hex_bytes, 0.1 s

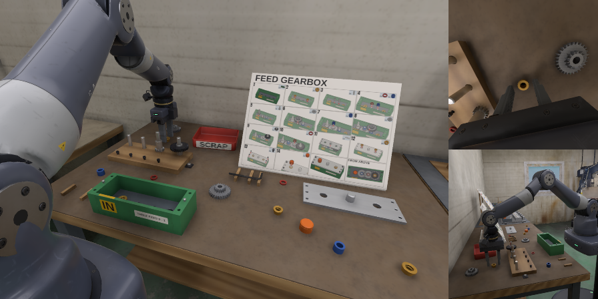R -207 372 775, 0 100 0, 27 0 96, 41. Base. Camera 394, 1 48 88, 100 -2 0

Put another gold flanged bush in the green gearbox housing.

8017FA7FE800800800FE0800800800
